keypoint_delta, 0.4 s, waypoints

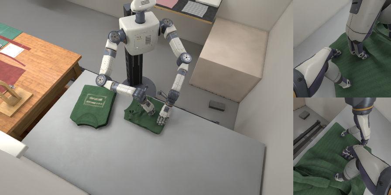R 51 1258 706, -17 97 17, 88 23 -41, 70, tips 15 4 124, 21 89 125, 4 89 125, -13 90 121, -28 91 108. L 162 1279 645, -8 100 3, 43 1 90, 96, tips 15 9 122, 21 -106 124, 4 -106 126, -12 -107 121, -28 -103 103. Base. Camera 1299, 3 84 54, 100 -4 0

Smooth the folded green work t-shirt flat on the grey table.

R480505509505501499496498501t500500500i500500500m500500500r500500500l500501500 L500505499500498503501501503t499499501i499501500m499502500r500500501l500498500 B500500500
